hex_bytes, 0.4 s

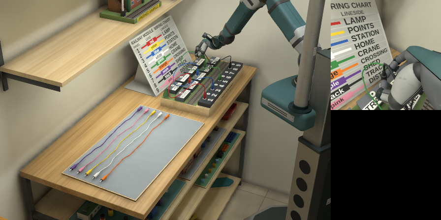R 157 1139 2403, -61 79 1, 2 0 100, 1, tips 18 34 107, 19 56 108, 7 45 63. Base. Camera 2102, 0 52 85, 100 0 0

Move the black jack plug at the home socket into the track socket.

70780C936802800810FEA800800800800800800800800800800800800
